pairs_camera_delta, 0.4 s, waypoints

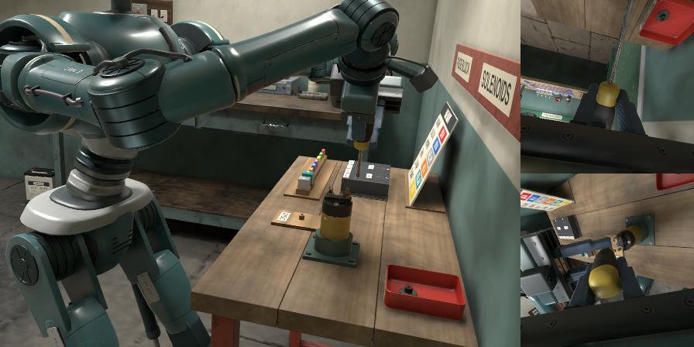R 159 -79 797, 13 53 84, -23 84 -50, 29. L 169 -57 830, -22 87 -44, 97 13 -22, 27. Base. Camera 428, 6 -95 -30

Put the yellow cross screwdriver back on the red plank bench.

R: position x=+0 y=+0 z=+0 grip=+26 | L: position x=+0 y=+0 z=+0 grip=-27
